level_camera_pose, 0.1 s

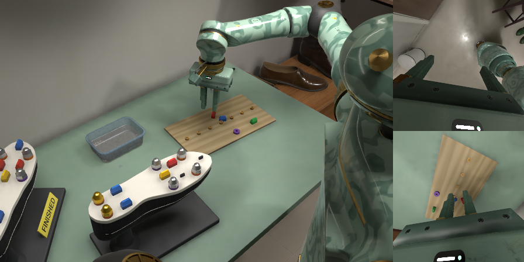R 51 688 906, -1 100 -1, -95 0 32, 22. L 42 487 -127, 0 100 0, 23 0 97, 110. Base. Camera 787, 1 66 75, 100 -2 0
R513672476499600499405500532022 L511622218500600500523500597110 B500500500

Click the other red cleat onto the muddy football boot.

R516679488500600499403500523022
